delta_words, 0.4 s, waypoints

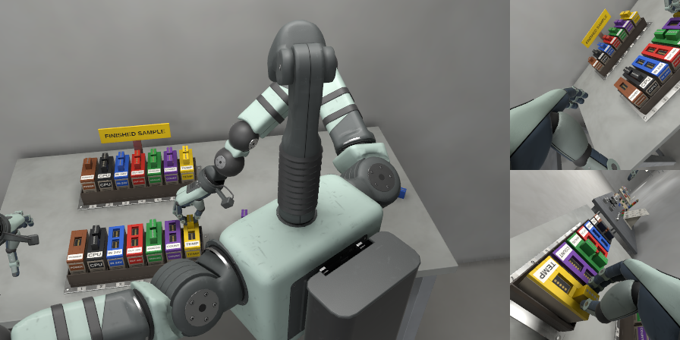R -166 917 900, -4 100 -2, -100 -4 -3, 9, tips 11 28 104, 20 49 105, 6 51 104, -9 36 48. L -477 798 699, 0 100 1, 14 1 -99, 81, tips 13 27 93, 18 -105 93, 4 -106 95, -11 -106 91. Base. Camera 1873, 0 64 77, 100 0 0

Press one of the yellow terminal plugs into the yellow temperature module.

R right 1 down 18 tipright 1 close 9t509544469i496476486m497478487r500500499 L left 1 down 1 away 1 tipaway 0t500500499i500499500m500500500r500500500 B500500500
